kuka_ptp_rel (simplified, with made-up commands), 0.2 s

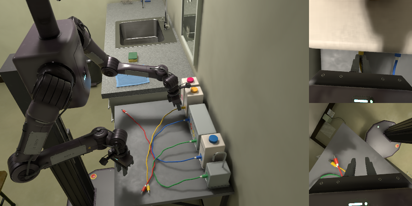R joints -38 19 -19 126 37 -91 124, 218 -220 89, -7 -7 -100, -71 70 -1, 26. L joints 23 15 -21 68 -44 -65 59, 563 182 59, 24 1 -97, -2 -100 -1, 7. Torso joints 901. Base. Camera 337 -855 1057, 6 74 -67, 99 -12 -5

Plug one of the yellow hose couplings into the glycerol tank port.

R: PTP_REL {A1 -0.35, A2 0.08, A3 -0.01, A4 0.24, A5 0.08, A6 0.23, A7 0.01}
L: PTP_REL {A1 -2.12, A2 0.05, A3 1.61, A4 2.61, A5 -2.16, A6 -1.60, A7 0.98}
L: GRIP(0.0)
SET_base({forward 0.3, left 0.0, turn_left -0.07})
